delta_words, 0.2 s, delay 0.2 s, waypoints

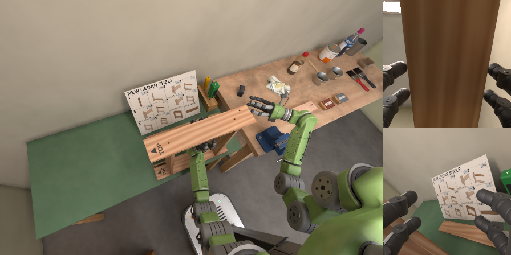R 367 676 469, -92 12 37, 37 59 72, 69, tips 18 -42 147, 18 43 147, -18 42 146, -18 -42 147. L 121 630 288, 0 -100 0, -40 0 92, 94, tips 19 55 146, 18 -55 146, -18 -55 146, -18 55 146. Base. Camera 1035, 10 90 43, 99 -11 0

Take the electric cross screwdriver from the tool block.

R left 36 down 56 away 51 tipaway 6 cw 10 tipright 13 close 6t500503500i500495500m500495500r500505500 L near 1 open 1t500501500i500499500m500499500r500501500 B500500500
